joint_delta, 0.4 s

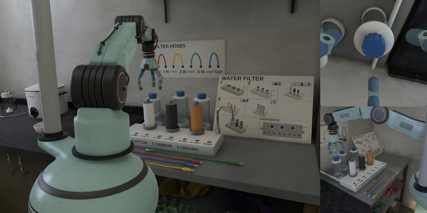R joints -38 58 40 -3 79 -59, 546 419 227, 0 0 -100, -12 99 -1, 94, tips 0 -55 147, 48 27 147, -48 27 147. Torso joints 318. Base. Camera -372 -605 495, 66 70 -27, 71 -70 -6

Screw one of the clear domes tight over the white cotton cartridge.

R500539439501517495501t500500500i500500500m500500500 B500500500
